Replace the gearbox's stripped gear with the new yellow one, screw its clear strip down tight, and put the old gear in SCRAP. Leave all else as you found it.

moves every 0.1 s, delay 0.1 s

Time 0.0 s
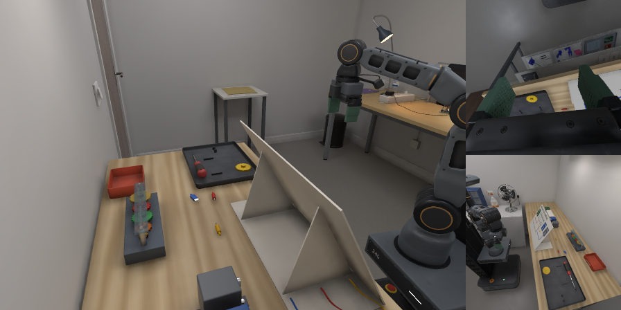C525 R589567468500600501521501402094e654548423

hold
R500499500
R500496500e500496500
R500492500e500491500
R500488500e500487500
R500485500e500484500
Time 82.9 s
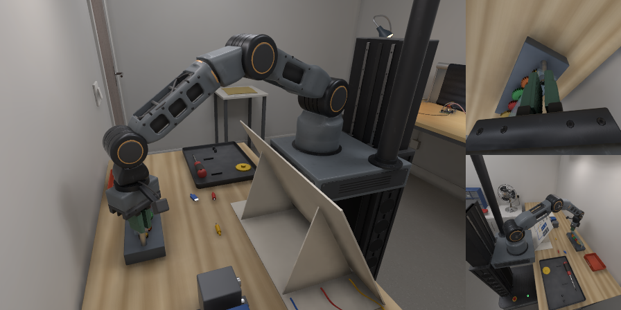C525 R447601373500600499466499406008e510515417

R499500501500445500500
R499500500500446500500
R499500500500446500500
R499500500500446500500
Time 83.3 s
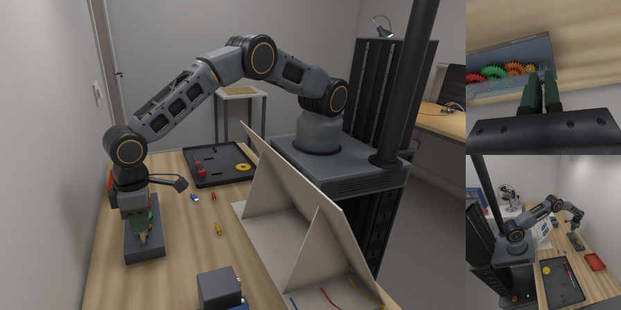C525 R447601373500600500536500407008e510516417

R499500500500445500500
R499500500499446500500
R499500500499446500500
R499500500500446500500
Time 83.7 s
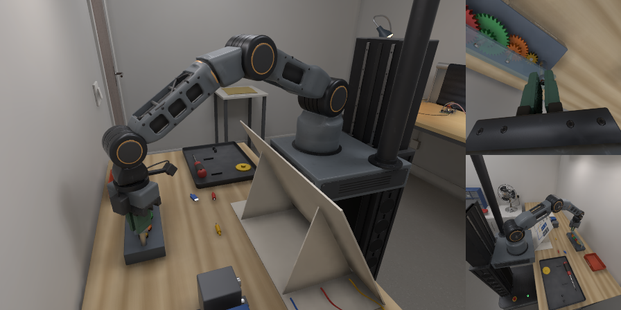C525 R447601373501600500593500464008e510516417

R499500500500446500500
R499500500499445500500
R499500500499446500500
R499500500499445500500
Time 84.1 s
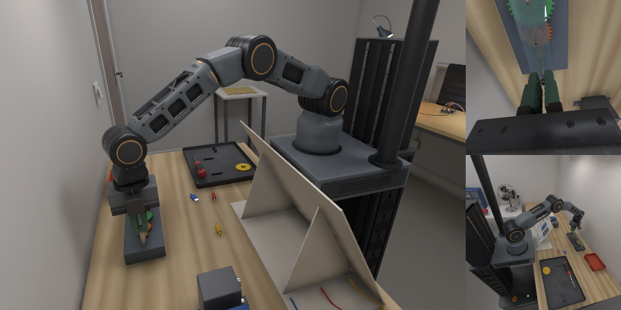C525 R447601373500600500584500554008e510516417

R499500500499446500500
R500500500500447501500
R500500501500449501500
R500500501500468500500
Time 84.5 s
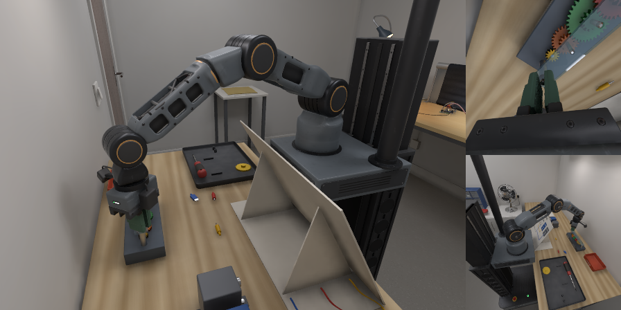C525 R447601373500600500528500596008e510516417

hold
R500500501500499500500
hold
R500500500500500500508
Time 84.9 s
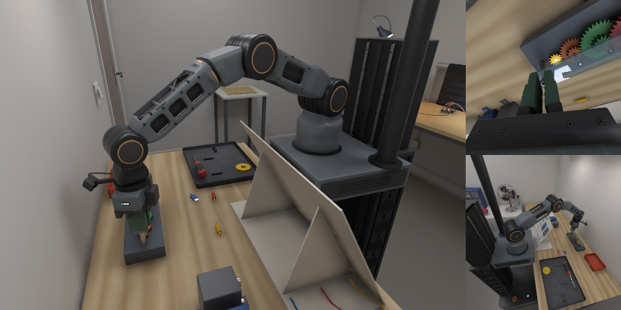C525 R447601373500600500500500600008e510515417

hold
R500500500500505500500
R500500500500526500500
R500500500500548500500
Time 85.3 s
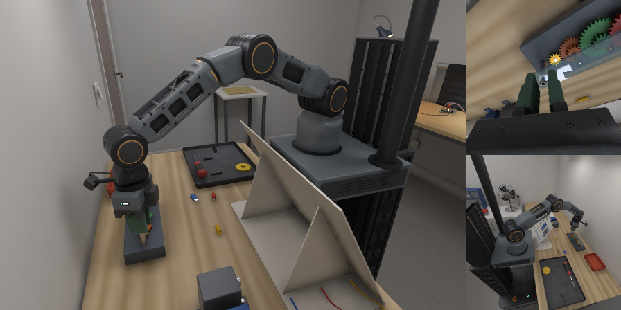C525 R447601373500600500508500600016e510515417

R500500501500557500500
R500500500500559500500
R500500500500559500500
R500500500501558500500
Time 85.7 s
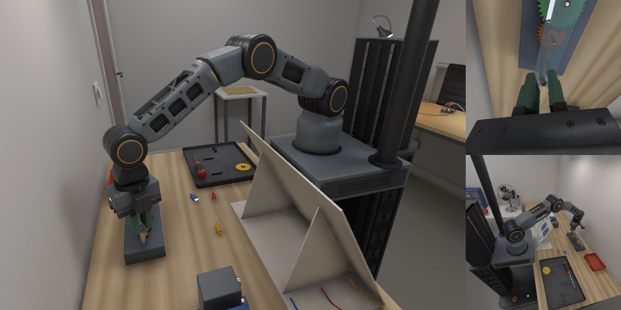C525 R447601373500600500587500549016e510516417

R500500500501559500500
R500500500500559500500
R500500500500559500500
R500499500500559500500
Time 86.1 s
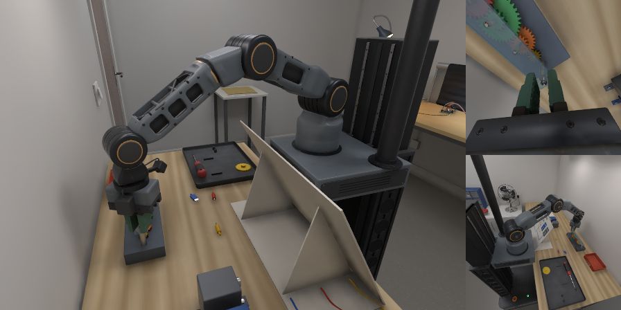C525 R447601373500600500593500462016e510516417

R500500500501558500500
R500500500501559500500
R500500500500559500500
R500499500500558500500
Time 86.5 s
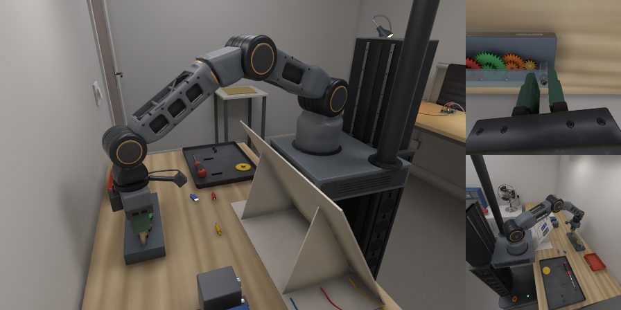C525 R447601373500600500539500408016e510516417

R500500500501558500500
R500500500501559500500
R500500500500559501500
R500500500500559501500
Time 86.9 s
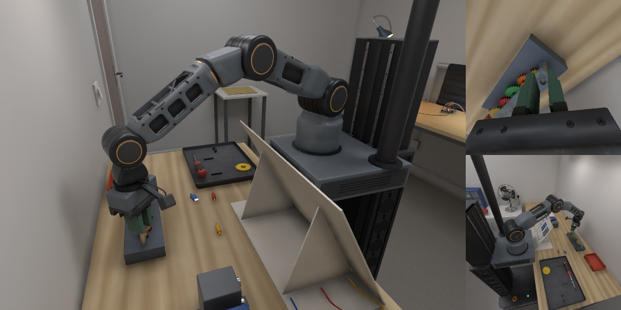C525 R447601373500600500452500412016e510516417

R500500500500558500500
R500500500500559500500
R500500501500559500500
R500500500500558500500
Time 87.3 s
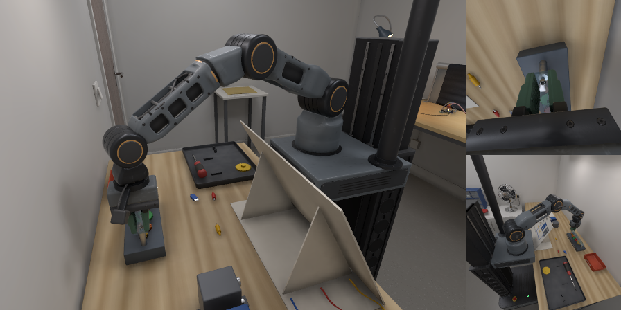C525 R447601373500600500402500482016e510515417

R500500500501559500500
R500500500501555500500
R500500500500534500500
hold
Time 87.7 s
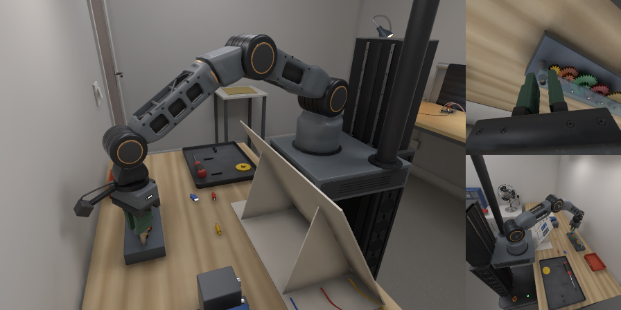C525 R447601373500600500422500562016e510516417

hold
hold
R500499500500499500491
R500499500500495500500
R500500500500474500500
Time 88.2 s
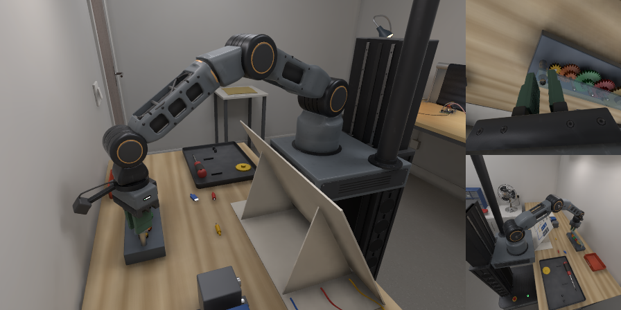C525 R447600373500600500422500562016e510515417

R500500500500453500500
R500500500500444500500
R499500501499441500500
R499500500499441500497
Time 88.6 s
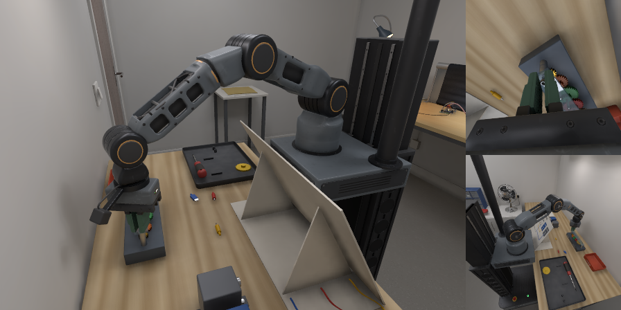C525 R447601373500600500400500497008e510516417

R499500500500441500500
R500500500500441500500
R500500500499441500500
R500500500499442500500
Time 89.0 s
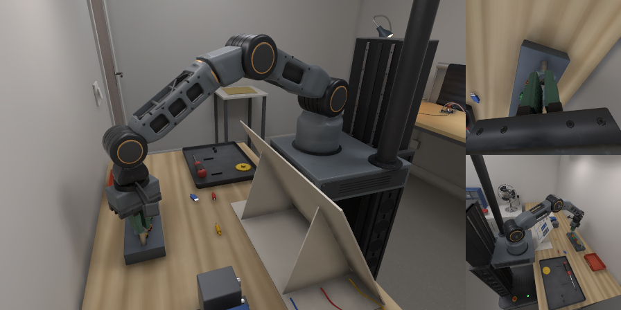C525 R447601373500600500440500420008e510516417

R499500501500440500500
R499500501500441500500
R499500501500441500500
R500500501500441500500
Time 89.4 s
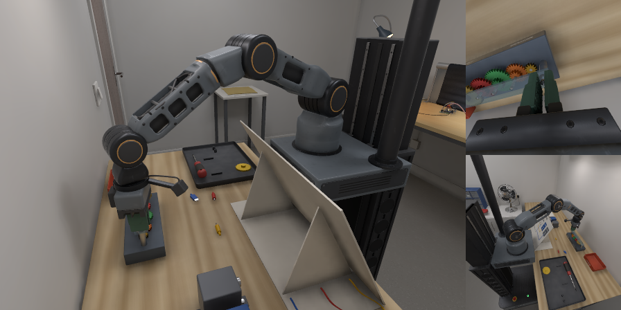C525 R447601373500600500525500403008e510516417

R500500501500441500500
R500499501500441500500
R500499501500441500500
R499499501500441500500
